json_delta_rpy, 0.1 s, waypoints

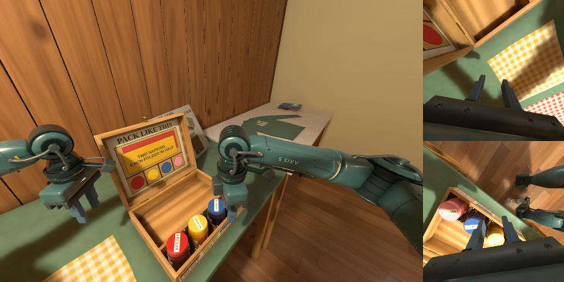R 400 -63 147, -1 -1 -100, -99 -10 1, 36. L 410 312 152, -1 0 -100, -100 2 1, 36. Base. Camera 121 -4 508, 88 -3 -46, -4 -100 0

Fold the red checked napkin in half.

{"right": {"position": {"x": 3.7, "y": 85.8, "z": -0.4}, "rotation": {"roll": 0.5, "pitch": 0.1, "yaw": -3.7}}, "left": {"position": {"x": -0.3, "y": -0.1, "z": 0.9}, "rotation": {"roll": 0.0, "pitch": 0.0, "yaw": 0.6}}, "base": {"forward": 0.5, "left": 0.3, "turn_left": 0.0}}
